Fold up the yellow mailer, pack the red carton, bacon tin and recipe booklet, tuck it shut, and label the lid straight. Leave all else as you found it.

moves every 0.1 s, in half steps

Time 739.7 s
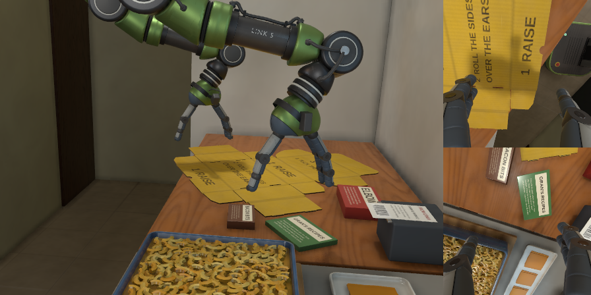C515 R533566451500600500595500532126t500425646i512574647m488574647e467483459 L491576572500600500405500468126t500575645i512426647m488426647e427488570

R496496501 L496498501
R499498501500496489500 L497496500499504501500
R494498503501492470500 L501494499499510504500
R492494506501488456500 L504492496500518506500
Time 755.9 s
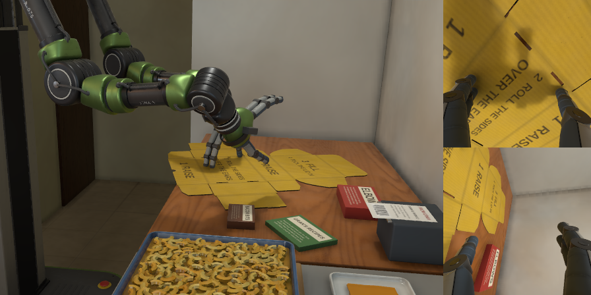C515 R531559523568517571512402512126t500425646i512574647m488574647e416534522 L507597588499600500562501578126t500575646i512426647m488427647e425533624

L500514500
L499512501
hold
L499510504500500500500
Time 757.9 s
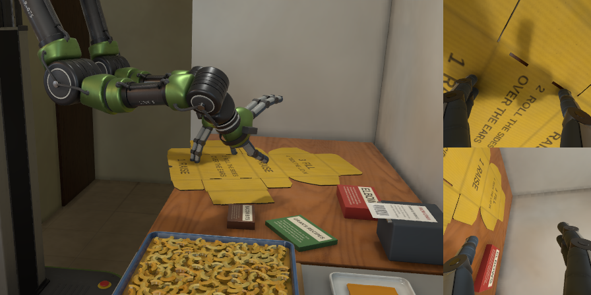C515 R530559523568517571512402513126t500425646i512574647m488574647e416534522 L498598599500600499581501559126t500578644i512427647m488428647e411541635

L468510508503522500500t500494503
L466510506503522500500t500494502
L466510506501520499500t500494502m500501500
L468510505500520500500t500494502i500501500m500500499
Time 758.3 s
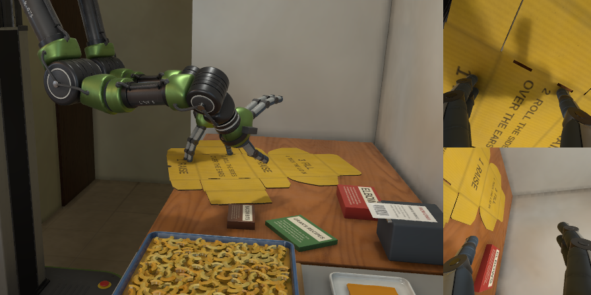C515 R530559523568517571512402513126t500425646i512574647m488574647e416534522 L494598599500600499587501550126t500575645i512428647m488428647e407542638

L466510506500520500500t500495502
L468510505503522500500i500500501m500499500
L469510506503520500500i500500501
L472510503501518501500t500495502
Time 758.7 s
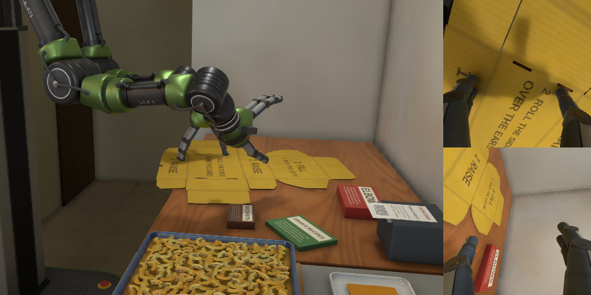C515 R530559523568517571512402513126t500425646i512574647m488574647e416534522 L490598600500600500592500540126t500575645i512426647m488426647e402543641

L475510503500516500500
L477510503500514500500i500500499
L482510505
L485510504500508503500
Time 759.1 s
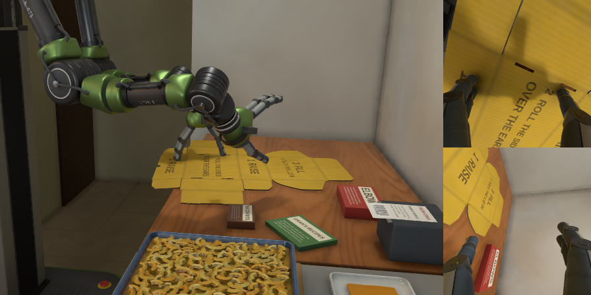C515 R530559523568517571512402513126t500425646i512574647m488574647e416534522 L487598600501600500594500534126t500576645i512427647m488426647e399544642

hold
Lt500494503
Lt500493503
Li500499500
Lt500492503
L494506503
L493498502i500500501
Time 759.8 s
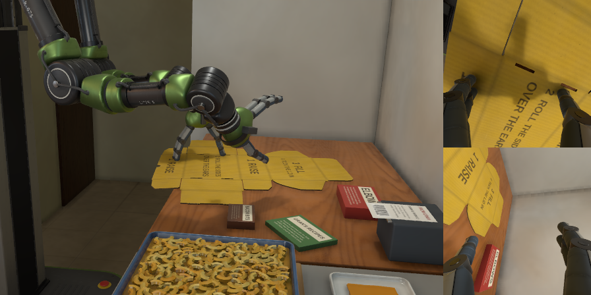C515 R530559523568517571512402513126t500425646i512574647m488574647e416534522 L487598600500600499594500533126t500576645i512426646m488426647e398544643

L496490501500500503500t500492504
L507484496500488503500
L524482490500476500500i500501500
L539486482500460500500t500497501
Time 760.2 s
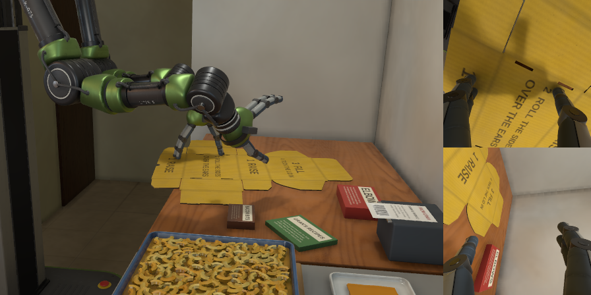C515 R530559523568517571512402513126t500425646i512574647m488574647e416534522 L487596599500600500593501536126t500570648i512425647m488426647e401544641

L548494477500452500500t500504498
L546502475500454500500t500506497
L539508480500462500500
L522514488500478500500
